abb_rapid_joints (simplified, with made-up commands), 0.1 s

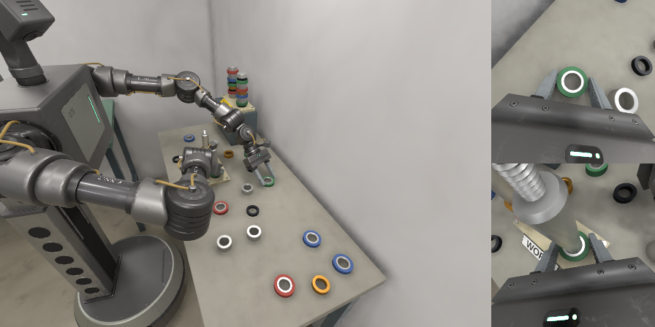R joints 78 24 -99 113 -35 -31 -80, 510 23 44, 37 60 -71, 85 -52 0, 57. L joints 86 2 -123 53 -13 14 -82, 722 -56 19, 34 -62 -70, -88 -48 0, 57. Torso joints 698. Base. Camera 457 -729 667, 19 76 -62, 97 -23 1
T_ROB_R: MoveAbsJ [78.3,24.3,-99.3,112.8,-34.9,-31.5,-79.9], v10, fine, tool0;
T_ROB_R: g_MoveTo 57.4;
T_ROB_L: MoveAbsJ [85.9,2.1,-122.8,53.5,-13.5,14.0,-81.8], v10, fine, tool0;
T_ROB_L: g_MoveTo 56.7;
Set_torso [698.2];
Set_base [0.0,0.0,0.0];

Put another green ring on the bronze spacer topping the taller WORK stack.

T_ROB_R: MoveAbsJ [78.4,24.2,-99.3,112.8,-35.1,-31.4,-79.6], v10, fine, tool0;
T_ROB_R: g_MoveTo 71.1;
T_ROB_L: MoveAbsJ [85.9,2.1,-122.8,53.4,-13.5,14.1,-81.8], v10, fine, tool0;
T_ROB_L: g_MoveTo 47.0;
